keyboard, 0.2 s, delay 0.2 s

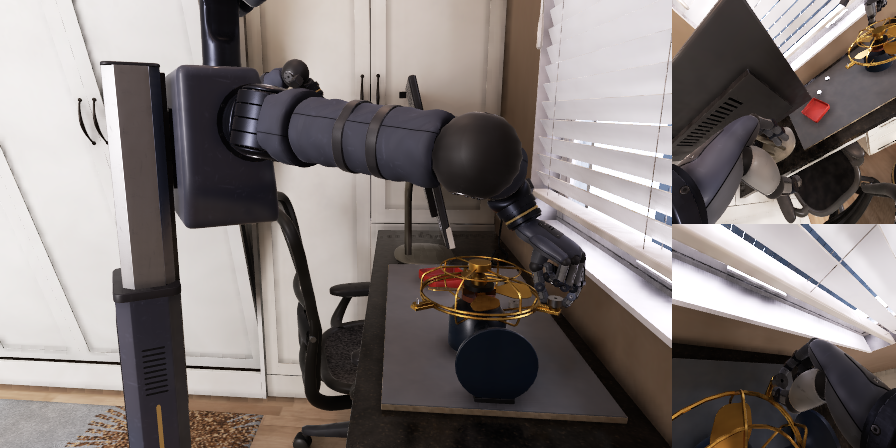R 363 310 749, -1 100 0, 80 1 -60, 8, tips 15 31 124, 15 64 125, 7 44 69, -9 41 61, -21 40 55. L -4 94 1289, -1 100 1, -100 -1 9, 56, tips 15 -11 124, 23 -83 125, 7 -82 125, -10 -40 66, -21 -39 60. Base. Camera 454, 0 23 97, 100 2 0

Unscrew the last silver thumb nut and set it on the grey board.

R> q22 x8 middle 0 0 -2 ring 1 1 -1 little 0 1 -1
